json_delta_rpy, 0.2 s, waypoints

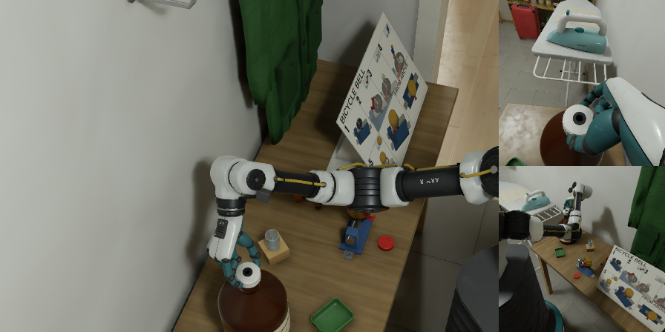R 539 -333 277, -22 40 -89, 87 49 0, 31, tips 15 15 124, 15 77 125, 6 45 62, -10 43 56, -22 42 51. Base. Camera 734 479 1727, -17 -59 -79, -92 39 -9

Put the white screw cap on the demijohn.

{"arm": {"position": {"x": -0.2, "y": 0.1, "z": -7.0}, "rotation": {"roll": 0.1, "pitch": 0.1, "yaw": 0.1}, "grip": 0.16, "thumb": {"thumb_x": 1.5, "thumb_y": 23.2, "thumb_z": -4.1}, "index": {"index_x": 2.4, "index_y": -22.5, "index_z": -4.7}, "middle": {"middle_x": 0.0, "middle_y": 0.0, "middle_z": -0.1}, "ring": {"ring_x": 0.3, "ring_y": -0.6, "ring_z": -0.1}, "little": {"little_x": 0.5, "little_y": -0.4, "little_z": 0.1}}, "base": {"forward": -0.1, "left": -0.1, "turn_left": 0.0}}
